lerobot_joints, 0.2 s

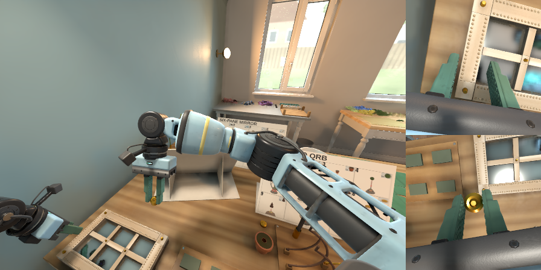R joints 117 15 -79 74 109 -100 -79, 512 -26 233, -31 19 -93, 62 79 -4, 24. L joints 91 42 -65 82 -106 70 -10, 637 242 85, 30 -29 -91, -70 -71 0, 38. Torso joints 402. Base. Head -24 26. Camera 199 -37 570, 82 -37 -44, -41 -91 0
{"right_j1.pos": 117.4, "right_j2.pos": 14.9, "right_j3.pos": -79.3, "right_j4.pos": 73.6, "right_j5.pos": 109.2, "right_j6.pos": -99.5, "right_j7.pos": -79.2, "right_grip.pos": 21, "left_j1.pos": 91.3, "left_j2.pos": 42.4, "left_j3.pos": -64.8, "left_j4.pos": 82.4, "left_j5.pos": -105.5, "left_j6.pos": 70.0, "left_j7.pos": -10.1, "left_grip.pos": 34, "t1.pos": 401.8, "forward.pos": 0.0, "left.pos": 0.0, "turn_left.pos": 0.0, "pan.pos": -24.3, "tilt.pos": 26.1}

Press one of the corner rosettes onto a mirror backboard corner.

{"right_j1.pos": 112.4, "right_j2.pos": 15.0, "right_j3.pos": -80.9, "right_j4.pos": 73.5, "right_j5.pos": 106.3, "right_j6.pos": -95.8, "right_j7.pos": -84.8, "right_grip.pos": 0, "left_j1.pos": 91.5, "left_j2.pos": 42.5, "left_j3.pos": -64.7, "left_j4.pos": 82.7, "left_j5.pos": -105.5, "left_j6.pos": 70.2, "left_j7.pos": -10.0, "left_grip.pos": 34, "t1.pos": 400.0, "forward.pos": -0.1, "left.pos": -0.1, "turn_left.pos": 0.0, "pan.pos": -24.2, "tilt.pos": 26.1}
